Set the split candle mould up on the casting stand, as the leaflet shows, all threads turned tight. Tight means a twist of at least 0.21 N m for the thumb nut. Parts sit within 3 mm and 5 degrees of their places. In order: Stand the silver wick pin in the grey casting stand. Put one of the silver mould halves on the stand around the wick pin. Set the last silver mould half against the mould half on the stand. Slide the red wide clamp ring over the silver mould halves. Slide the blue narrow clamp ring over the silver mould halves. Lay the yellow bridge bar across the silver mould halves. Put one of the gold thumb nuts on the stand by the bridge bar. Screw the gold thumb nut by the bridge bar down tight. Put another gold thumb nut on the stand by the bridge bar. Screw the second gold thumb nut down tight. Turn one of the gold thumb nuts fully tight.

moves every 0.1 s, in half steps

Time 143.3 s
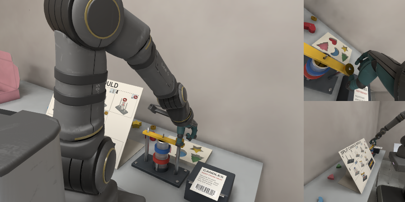C521 R533594404500600499573500568021t510516590i514563591m505537562e476500337

Rt504500501
Rt506501501
hold
Rt507502500
hold
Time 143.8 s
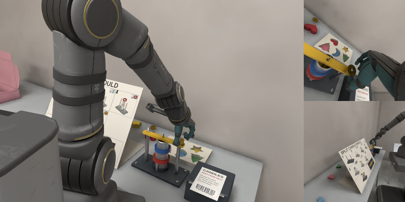C521 R531594405500600499573500568023t512514591i514563591m505537562e475500336

R497502500t506503499
R490500490t504504499
R494500485
R506500481t502504499
R520500486t498501499
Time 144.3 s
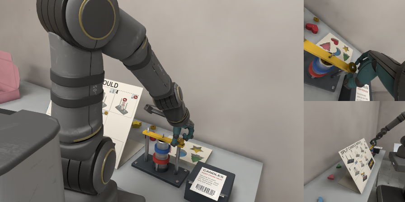C521 R531594403500600500573500568020t517517590i514563591m505537562e475500334

R525500490t497499500
R522500499
R517500507
R506500515t499499500
R496500518
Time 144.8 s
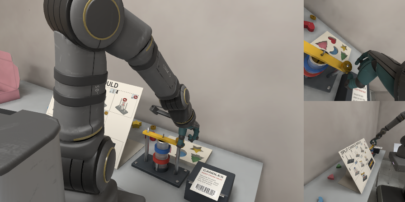C521 R535594403500600499573500568021t514516590i514563591m505537562e476500336

R486500518
R483500517
R488500514
hold
R499500508t505501500
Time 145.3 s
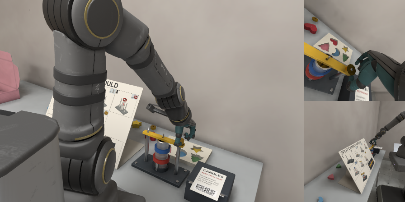C521 R532594405500600499573500568022t510515591i514563591m505537562e476500337

hold
R500500507t506502500
hold
Rt506502499
R496500501t506503499
